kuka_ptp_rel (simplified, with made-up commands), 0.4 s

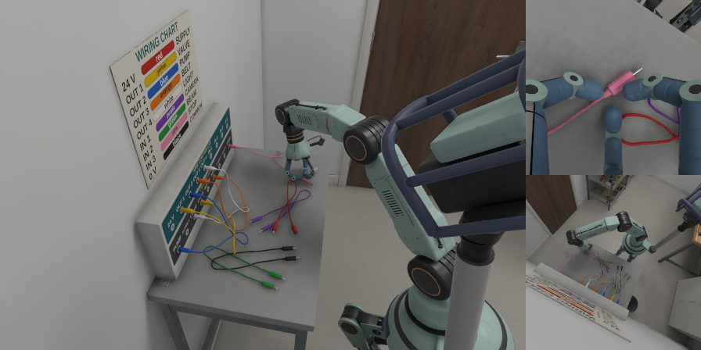R joints 30 29 69 3 90 -131, 437 -250 16, -32 11 -94, -15 97 17, 22, tips 0 -19 133, 16 9 132, -17 10 132. Torso joints 89. Base. Camera 131 664 829, 35 -68 -64, -89 -45 -2

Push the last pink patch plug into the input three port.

PTP_REL {A1 -0.14, A2 0.81, A3 1.80, A4 0.01, A5 -2.52, A6 0.01}
GRIP(13.6)
SET_thumb({thumb_x 0.0, thumb_y 6.0, thumb_z -1.0})
SET_index({index_x -2.8, index_y -1.9, index_z 0.2})
SET_middle({middle_x 4.3, middle_y -2.5, middle_z 0.0})
